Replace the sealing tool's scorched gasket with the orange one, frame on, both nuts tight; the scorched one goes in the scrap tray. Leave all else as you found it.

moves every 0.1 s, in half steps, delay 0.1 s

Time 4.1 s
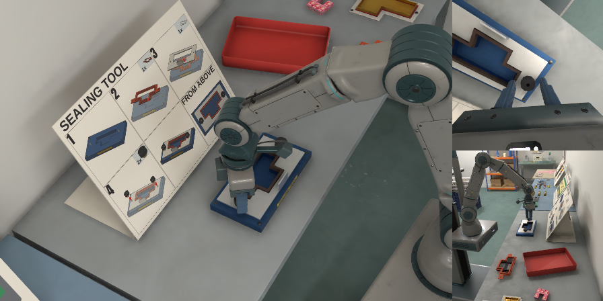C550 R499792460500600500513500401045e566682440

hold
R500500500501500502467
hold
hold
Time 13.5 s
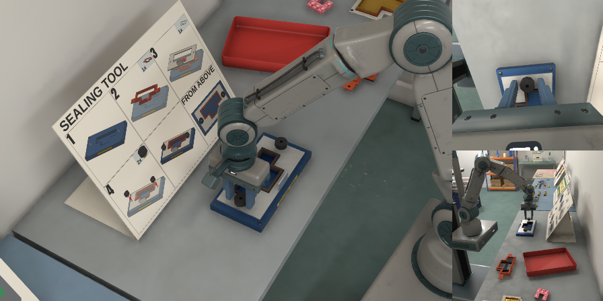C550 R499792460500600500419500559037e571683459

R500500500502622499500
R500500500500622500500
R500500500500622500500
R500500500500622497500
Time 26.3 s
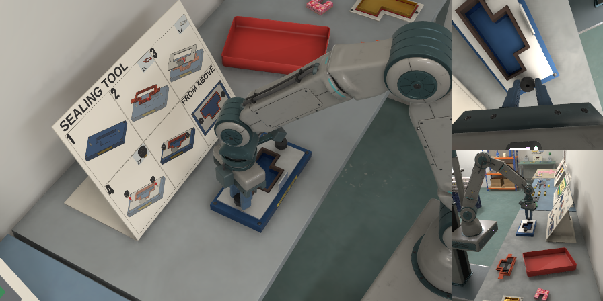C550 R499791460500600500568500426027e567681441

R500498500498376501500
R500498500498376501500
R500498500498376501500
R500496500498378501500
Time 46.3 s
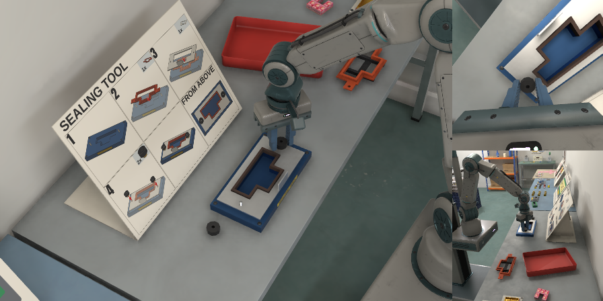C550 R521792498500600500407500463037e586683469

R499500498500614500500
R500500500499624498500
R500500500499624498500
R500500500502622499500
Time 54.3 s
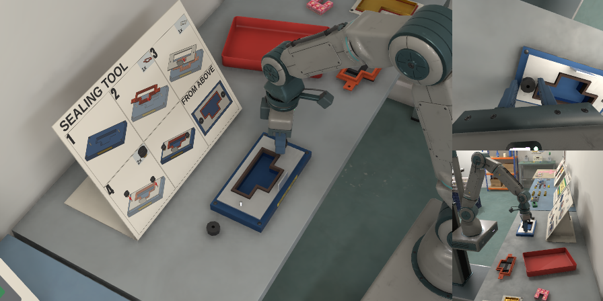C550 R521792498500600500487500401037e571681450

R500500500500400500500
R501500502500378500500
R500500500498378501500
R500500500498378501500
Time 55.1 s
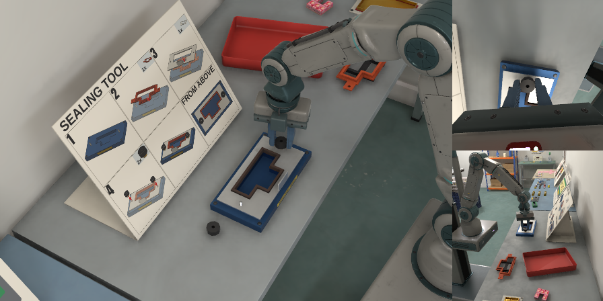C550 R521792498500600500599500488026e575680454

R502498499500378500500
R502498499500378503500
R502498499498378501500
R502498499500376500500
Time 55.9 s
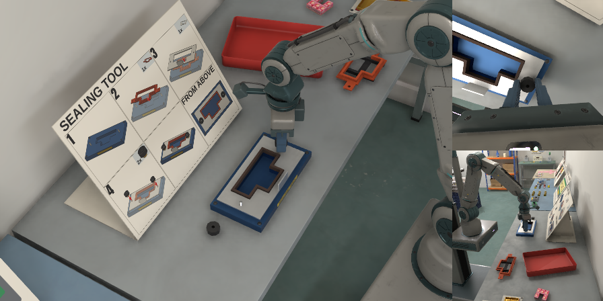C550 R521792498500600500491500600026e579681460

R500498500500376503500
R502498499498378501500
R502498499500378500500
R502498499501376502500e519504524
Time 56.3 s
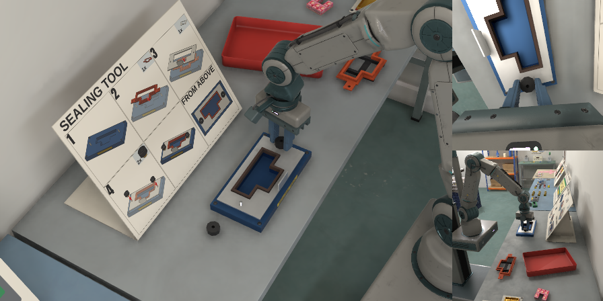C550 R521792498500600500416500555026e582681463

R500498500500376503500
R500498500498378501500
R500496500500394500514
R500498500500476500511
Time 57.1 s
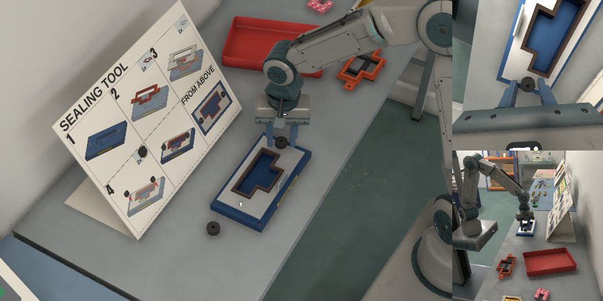C550 R521791498500600500403500526037e584681465

R500500500499622498500
R500500500500622497500
R500500500500622497500
R500500500502624499500
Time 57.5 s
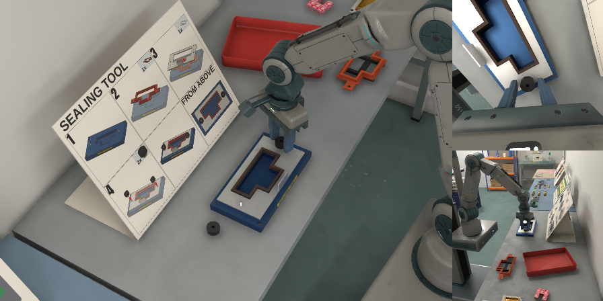C550 R521792498500600500459500591037e581681462

R500500500500624500500
R500500500500622500500
R500500500499622498500
R500500500499622498500
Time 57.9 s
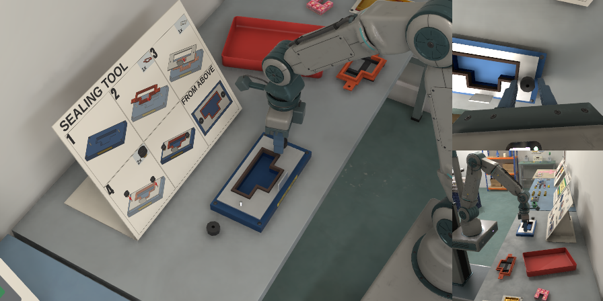C550 R521791498500600500546500589037e578680458

R500500500500622497500
R500500500502624499500
R500500500502624499500
R500500500500622500500
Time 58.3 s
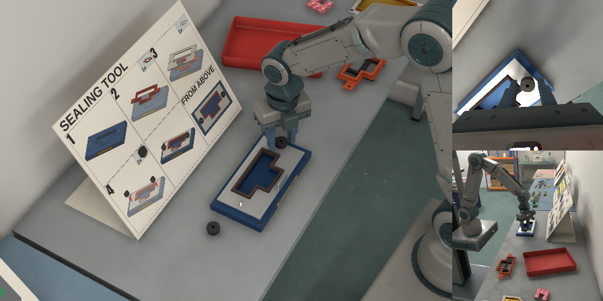C550 R521791498500600500598500519037e576680455

R500500500500622500500
R500500500500622500500
R500500500502622499500
R501500502502624499500e494500492
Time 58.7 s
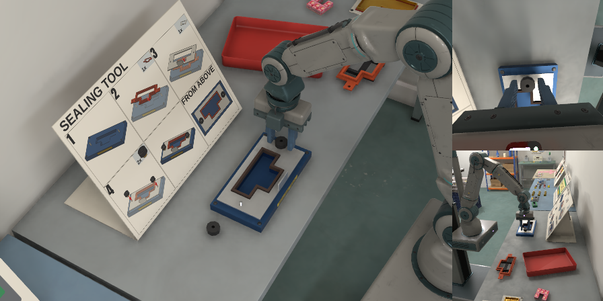C550 R521791498500600500576500436037e574680452

R500500500500624500500
R503500500500624500500
R502500499500614500500
R500500500500572500500
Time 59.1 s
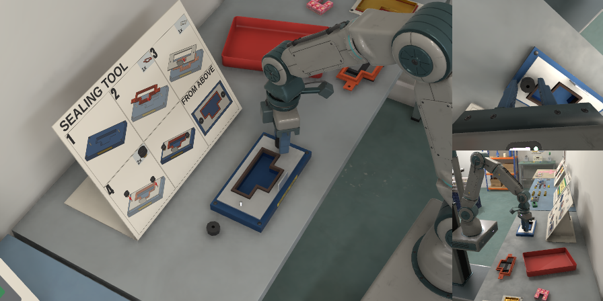C550 R521791498500600500499500400037e572680450

R500500500500528500500
hold
hold
R500500500500448500484
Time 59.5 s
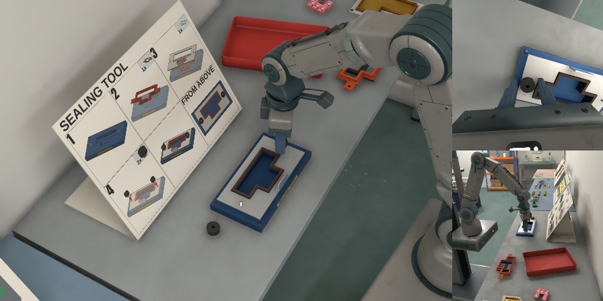C550 R521791498499600500486500401037e572680450

R500500500500400500500
R501500502500378500500
R500500500500378500500
R500500500500376500500
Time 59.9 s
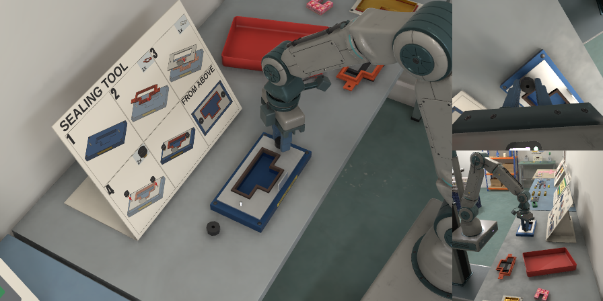C550 R521792498500600500552500415026e573680452

R500498500498376501500
R500498500498376501500
R502498499498378501500
R502498499498378501500
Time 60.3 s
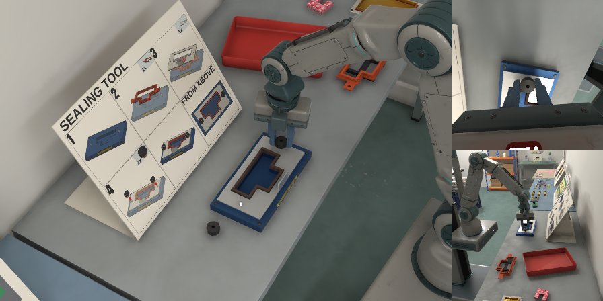C550 R521792498500600500599500488026e575680454

R502498499498378501500
R502498499498376501500
R502498499498376501500
R502498499498378501500
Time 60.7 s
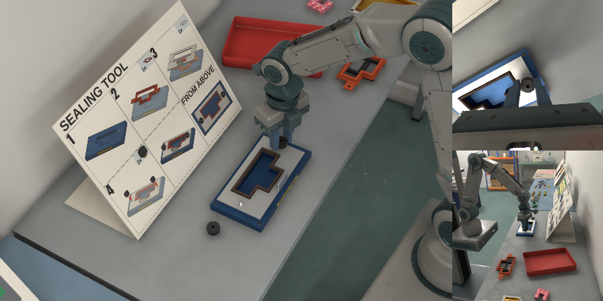C550 R521791498500600500563500578026e578680458

R502498499498378501500
R502498499498378501500
R502498499498376501500
R503498500498376501500
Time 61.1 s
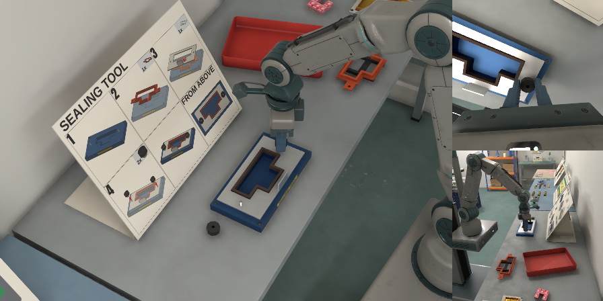C550 R521791498500600501490499600026e579681460

R503498500498378501500
R503498500498378501500
R503498500498378501500
R503498500498376501500
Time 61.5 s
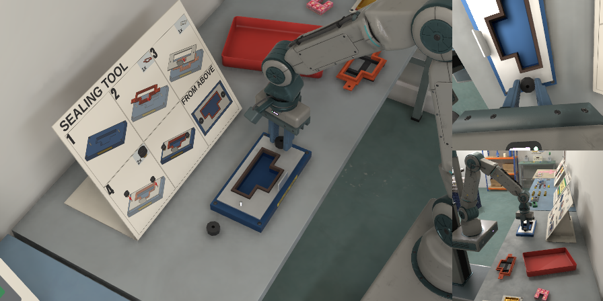C550 R521792498500600500416500555026e582681463

R501498502498376501500
R501496502498378501500
R501496502500394503515
R501496502501476502511
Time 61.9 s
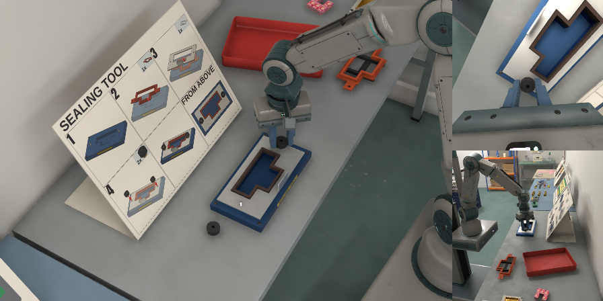C550 R521791498500600500408500462037e585682468

R500498500500566500500
R499502498499614498500
R500502500499624498500
R500500500499624498500
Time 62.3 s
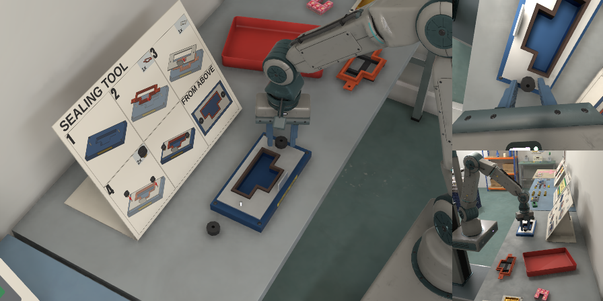C550 R521791498500600500403500526037e583681465

R500500500500622497500
R500500500502622499500e493498488
R500500500502624499500
R500500500500624500500
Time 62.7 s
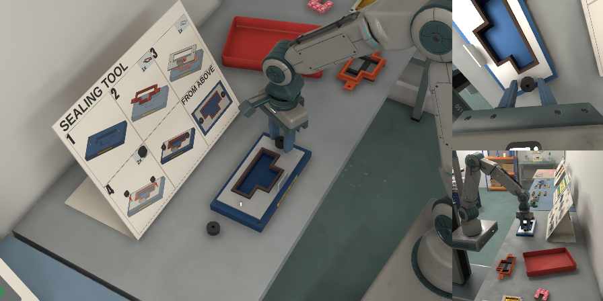C550 R521791498500600500460500592037e581681462

R499500498499622498500
R500500500499622498500
R501500502500622500500
R500500500502624499500
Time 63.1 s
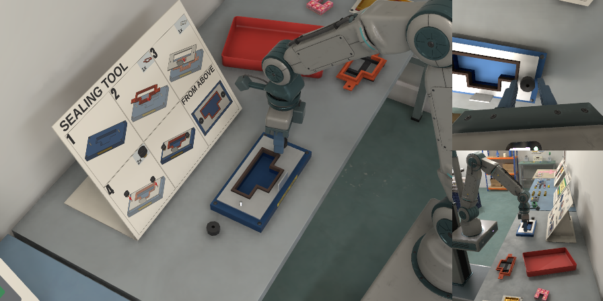C550 R521791498499600500546500589037e579680458

R500500500500624497500
R500500500499622498500
R500500500500622500500
R500498500502622499500
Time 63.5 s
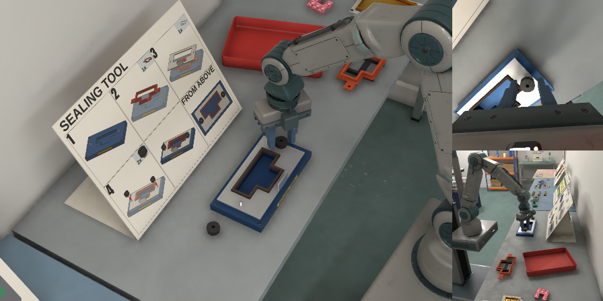C550 R521791498500600500598500519037e576680455

R500500500502622499500
R500500500500624500500
R500500500500624500500
R500500500500622500500
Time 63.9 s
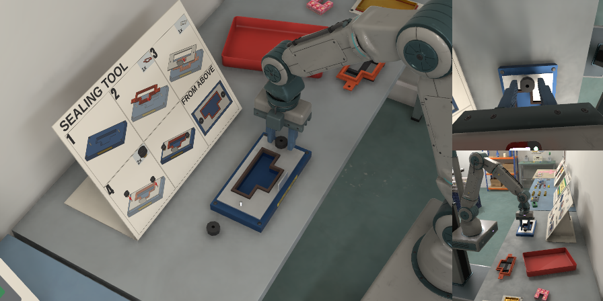C550 R521791498500600500583500444037e575680453

R500500500502622499500
R501500502502624499500
R500500500500614500500e494502492
R500500500500572500500
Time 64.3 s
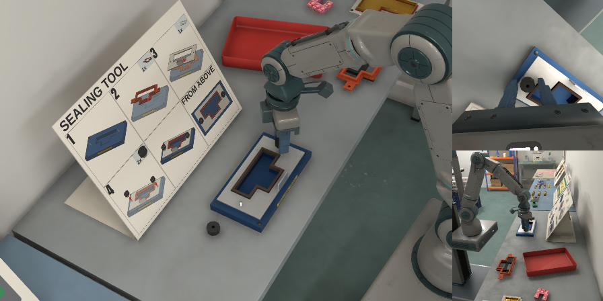C550 R521791498500600500499500400037e572681450

R501500502500528500500
R500500500
hold
R500500500500492500475
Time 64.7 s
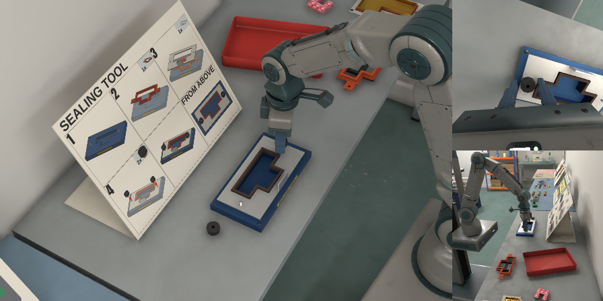C550 R521791498500600500487500401037e572681450

R500500500500450500500
R500498500500404500500
R500498500500380500500
R500498500498378501500
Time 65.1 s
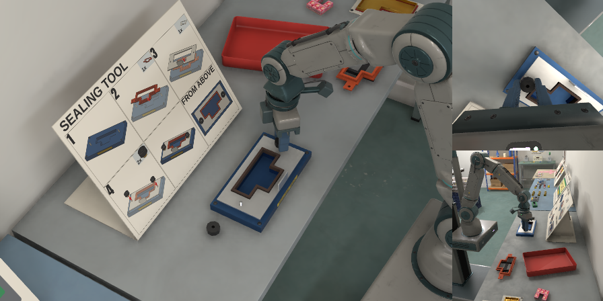C550 R521791498500600500543500409026e573680451

R500498500498378501500
R500498500498376501500
R500496500498376501500
R502496499498376501500
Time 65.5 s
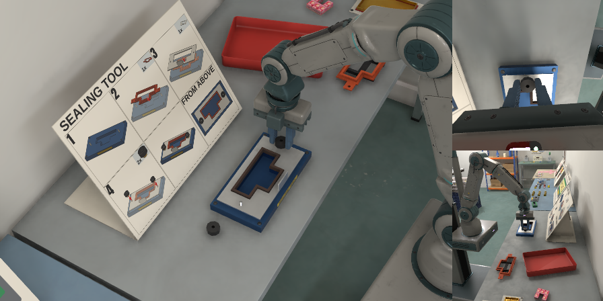C550 R521791498500600500597500477026e576680454

R502496499498376501500
R502496499498378501500
R502496499500378503500
R502494499500376503500
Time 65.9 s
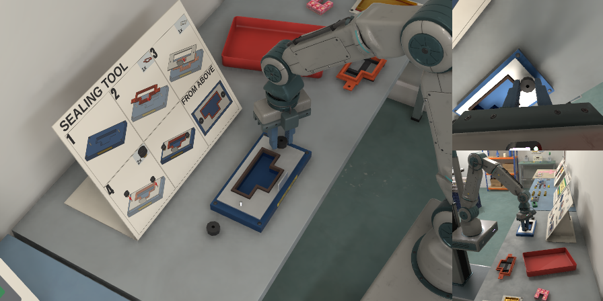C550 R521791498500600500585500552026e577680456

R502494499498376501500
R502494499498376501500
R502494499498378501500
R502494499498378501500
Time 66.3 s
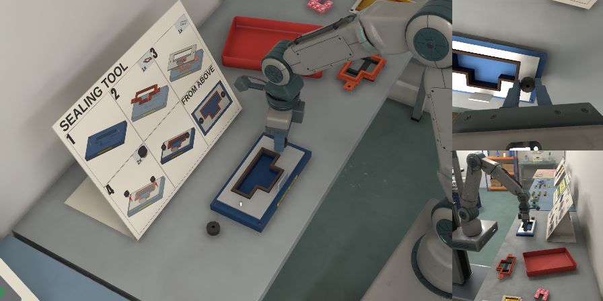C550 R521791498500600500512500599026e579681459

R502492499498376501500
R502492499498376501500
R502492499498378501500
R503492500498378501500
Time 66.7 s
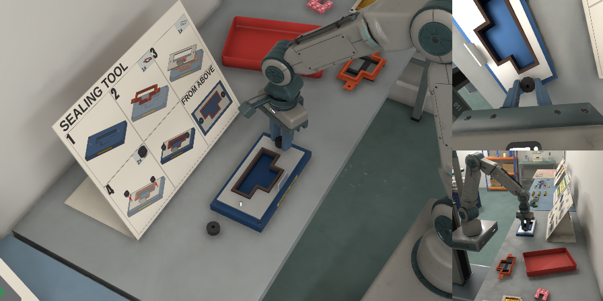C550 R521791498500600500422500563026e582681462

R503492500498376501500
R501490502498376501500
R501490502500376503500e520502522
R500490500500376503500e523504523
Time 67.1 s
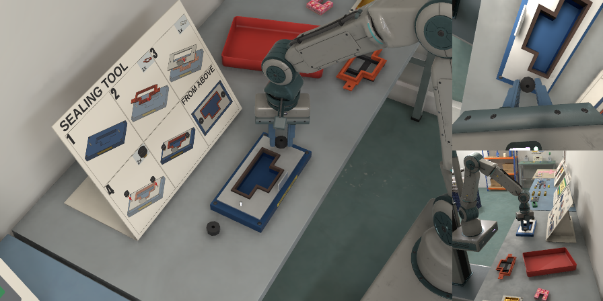C550 R521791498500600500402500478026e585682466

R500494500500378503500
R500500500500386500500
R502500499500426500500
hold
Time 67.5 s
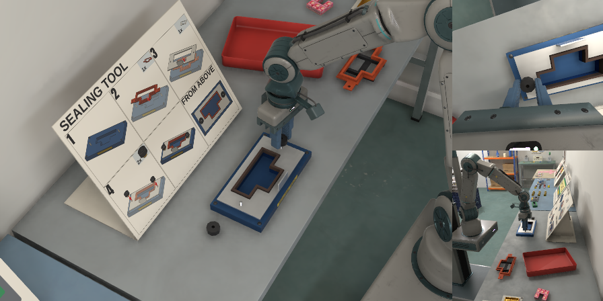C550 R521790498500600500442500419026e588682470

R500500500
R500500500500500500500
R500496500500504500500
R500482500500524500500
R502468506500546500500
